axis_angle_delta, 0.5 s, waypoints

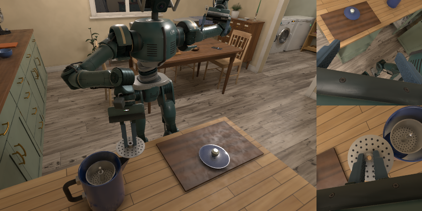R 595 -364 212, 50 -11 -86, -23 -97 -1, 17. L 254 230 445, 49 -56 -67, -70 -71 9, 110. Base. Camera 991 -479 637, -73 39 -57, 46 89 3

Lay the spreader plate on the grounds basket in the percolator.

right position: 1.1 -10.1 -1.2; rotation: -0.01 -0.02 -1.00 10.0; gripper: 0.0
left position: 0.0 0.0 -0.1
base: 0.0 0.0 0.0
